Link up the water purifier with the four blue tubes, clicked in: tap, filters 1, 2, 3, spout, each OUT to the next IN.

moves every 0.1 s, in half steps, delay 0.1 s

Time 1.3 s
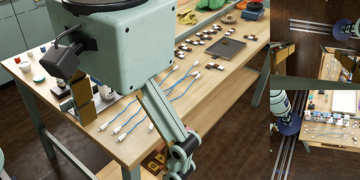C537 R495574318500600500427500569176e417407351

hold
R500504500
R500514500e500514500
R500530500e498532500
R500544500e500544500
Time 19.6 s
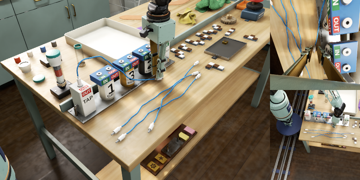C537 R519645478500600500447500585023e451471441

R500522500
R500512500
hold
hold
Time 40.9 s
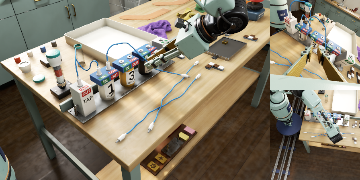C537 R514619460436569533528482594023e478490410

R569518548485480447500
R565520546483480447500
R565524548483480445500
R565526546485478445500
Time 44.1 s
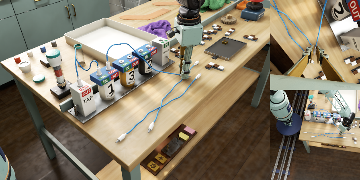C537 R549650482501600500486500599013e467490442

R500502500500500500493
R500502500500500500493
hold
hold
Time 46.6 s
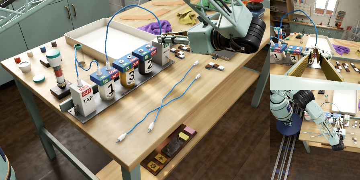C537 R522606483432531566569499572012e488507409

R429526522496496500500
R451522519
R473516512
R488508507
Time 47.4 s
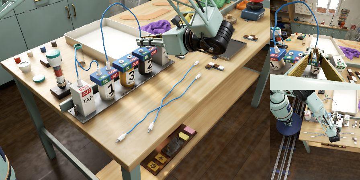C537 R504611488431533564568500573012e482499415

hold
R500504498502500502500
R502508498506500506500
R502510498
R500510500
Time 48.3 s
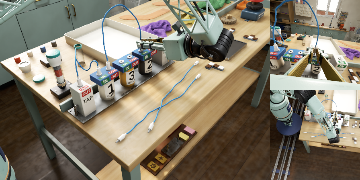C537 R504614488430529565568500573012e485503414

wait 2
R500504500
hold
R500506500
R500510500
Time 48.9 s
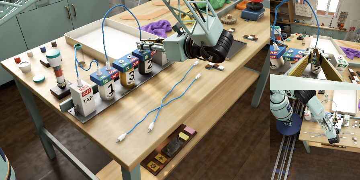C537 R504615488430529565568500573012e485504415

R500516500
R500520500
R500522500
R500524500
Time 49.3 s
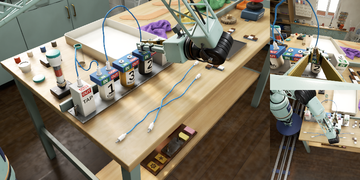C537 R504616488430528565568499573012e486505415

R500524502
R498522502
R498524502
hold
hold
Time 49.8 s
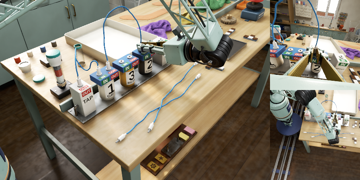C537 R504618488430527566568499573012e487507415

R500516500
R500508500
R500500500
R500496500
R500494500
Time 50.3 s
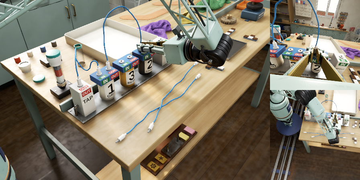C537 R504617488430528566568500573012e486506415

hold
hold
hold
R502498498500500502511
R502500498
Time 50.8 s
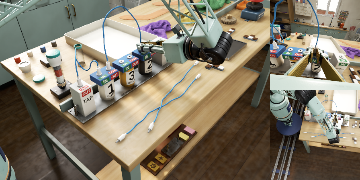C537 R504617488430529565568500573012e486505415

hold
hold
hold
hold
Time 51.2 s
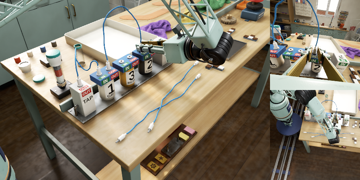C537 R504617488430529565568500573023e486505415

hold
hold
R512500491
R527498482502498496500
R547496475501486484500
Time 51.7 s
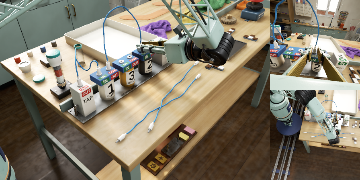C537 R506617486430529565568500573023e486506414

R561496477502476472500
R563496488502468464500
R558500499502464460500
R555502511502462458500
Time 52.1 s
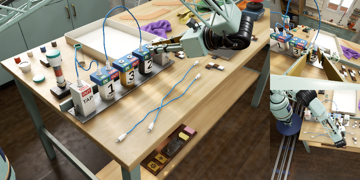C537 R519616482426544552551486585023e488509415

R555504515504464458500
R553506521504464458500
R553508523503464456500
R552512529501464456500
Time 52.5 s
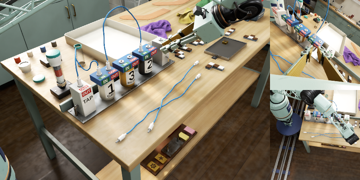C537 R531617485431565533519472594023e487512425

R550512529501464456500
R550516531503464454500
R548516531503464454500
R548518533501464454500
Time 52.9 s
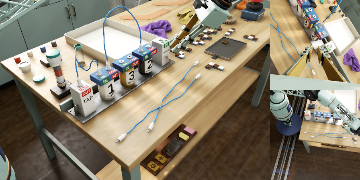C537 R542620491448583518483469594023e483511435

R546520535501464454500
R544522534503464454500
R544524532503462452500
R544526532503464452500
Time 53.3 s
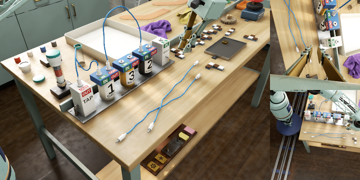C537 R552624498472596509450478584023e476505443

R542528532503464452500
R542532530501468456500
R540534530502474464500
R535538524501484476500
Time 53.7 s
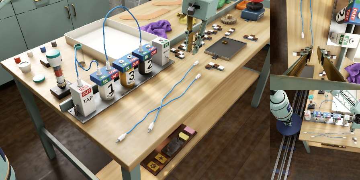C537 R561631505499600507426495567023e468496448

R527536518
R517526511
R508514506
R502504502502500498500
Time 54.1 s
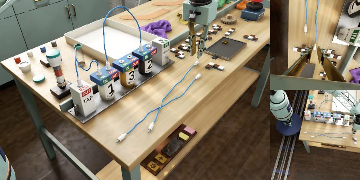C537 R566638508506600507423500564023e469500451

hold
hold
hold
R500510500
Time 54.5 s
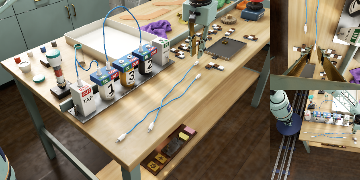C537 R566638508506600508423500564023e469500451

R500520500
R500536502
R502544504
R504544504
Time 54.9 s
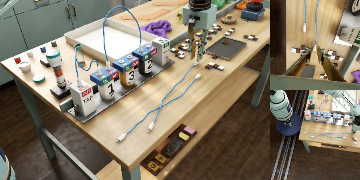C537 R566643508506600508423500564023e470502451

R502538502
R500522502
R500510502
hold
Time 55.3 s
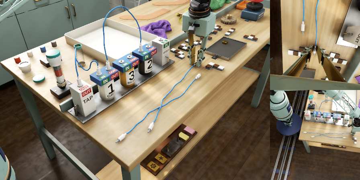C537 R567650509506600508423500564023e472507453

hold
R502502500500500498490
R502504500500500498490
R500504500500500500477
hold
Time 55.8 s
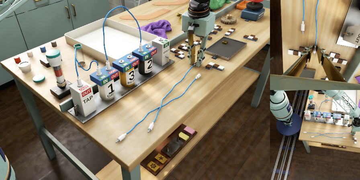C537 R567650509507599508423501564019e472507453

R500502498
hold
hold
hold
R500486498
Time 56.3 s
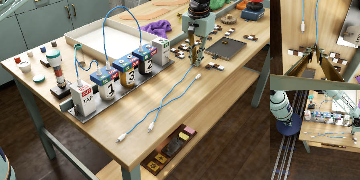C537 R567650509507599508423500564012e472507453

R498468496500502504500
R496446494503514518500
R494438494504528534500
R490440493504534544500
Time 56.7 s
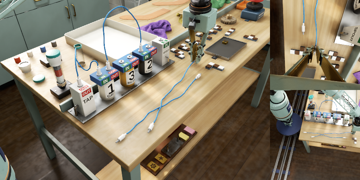C537 R566644508503600508426497567012e472505451

R488444493505534548500
R483448489507536550500
R477452489507536550500
R473454486509536550500
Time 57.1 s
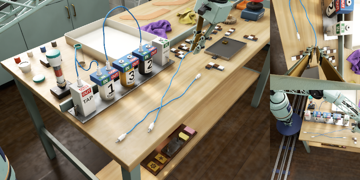C537 R564631506475596514451476584012e481519446

R469458484509538552500
R465462482509538552500
R461464482507536552500
R457466480507536550500
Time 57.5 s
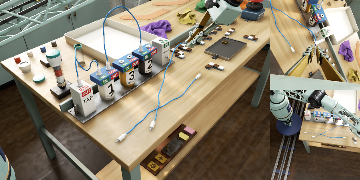C537 R557621503451583528487461591012e490531437

R453472479507536550500
R451474479509536550500
R451478481507536550500
R449480479507536548500
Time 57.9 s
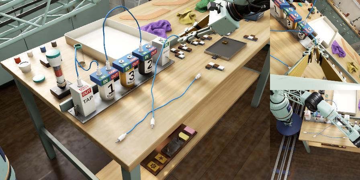C537 R548615499437561547526459587012e493528426

R445484481505536546500
R443486481505536546500
R441490483505536546500
R441494485505534546500
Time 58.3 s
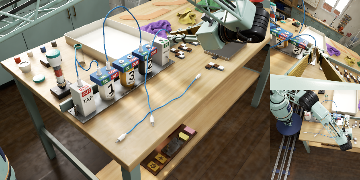C537 R536611495437536568562470573012e492518415

R439498489503532544500
R436502494502528540500
R436504500502524534500
R442506507501512520500
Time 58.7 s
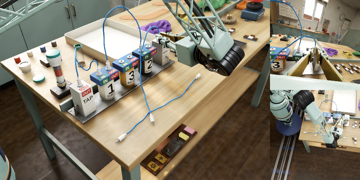C537 R522611493450514585585492552012e489509408

R453508511498500508500
R471506510
R484504507
hold
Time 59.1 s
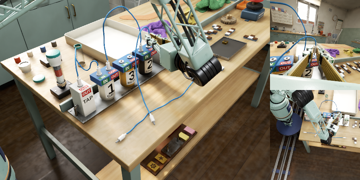C537 R512612495454509588589500546012e487506408

hold
hold
R498504500
R498508500
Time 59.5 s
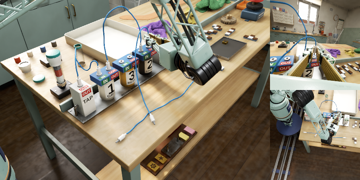C537 R512612495453510588588500547012e487506409

R498512500
R500512500
R500512500
R500512500
